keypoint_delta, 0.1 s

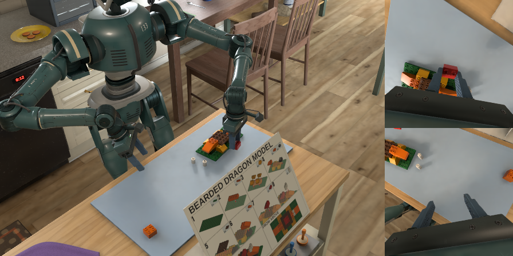R -215 966 1064, 45 89 -2, -5 0 -100, 71. L 114 1009 1186, -1 100 -1, -50 -1 -87, 30. Base. Camera 1088, -3 62 79, 100 4 0

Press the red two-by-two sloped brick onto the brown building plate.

L495498509512500528487500472 B500500500
